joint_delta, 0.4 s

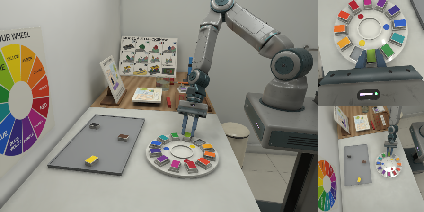R joints 43 56 47 136 35 0 52, 417 130 41, 10 60 -79, 99 -16 1, 24. Torso joints 537. Base. Camera 421 924 463, 13 -92 -37, -99 -16 4

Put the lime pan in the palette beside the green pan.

R494488496500505506505495 B500500500
